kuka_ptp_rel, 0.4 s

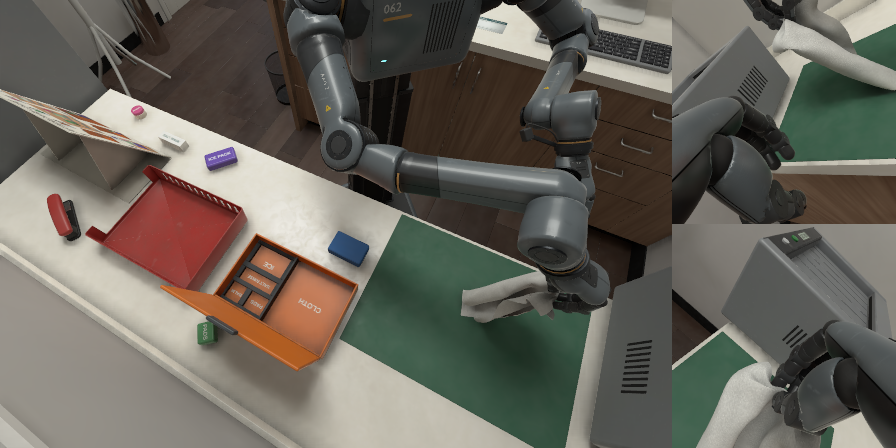R joints 64 12 -41 68 55 -69 -4, 674 98 206, 0 0 -100, 56 83 0, 0, tips 17 45 121, 25 60 125, 6 59 124, -13 54 121. L joints -4 55 -24 134 14 -62 48, 499 227 129, 17 -3 -98, -98 10 -18, 32, tips 17 -23 123, 26 -71 125, 6 -71 124, -15 -71 121. Torso joints 797. Base. Camera 747 -298 800, -45 5 -89, 22 97 -5

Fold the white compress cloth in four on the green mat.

R: PTP_REL {A1 5.97, A2 -1.21, A3 1.91, A4 -3.39, A5 1.75, A6 -2.75, A7 0.16}
L: GRIP(32.1)
